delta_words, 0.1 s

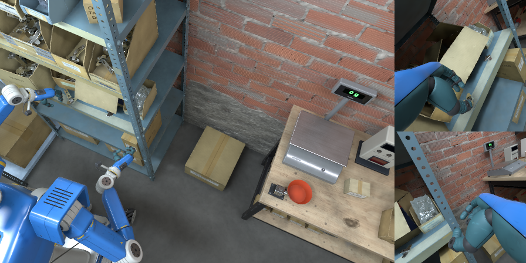R -295 1419 535, -23 45 86, 96 -4 28, 14, tips 17 25 105, 18 65 106, 6 43 74. L -654 1376 761, 7 99 8, -78 11 -62, 34, tips 15 -22 124, 21 -71 125, 4 -71 125. Base. Camera 2490, 5 91 41, 100 -5 0

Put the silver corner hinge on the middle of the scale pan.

R left 25 down 16 away 47 tipnear 3 open 2t500499501i499504501m500501501 L left 5 down 20 away 22 tipaway 4 cw 2 tipleft 5t500500500i500500500m500500500 B500500500
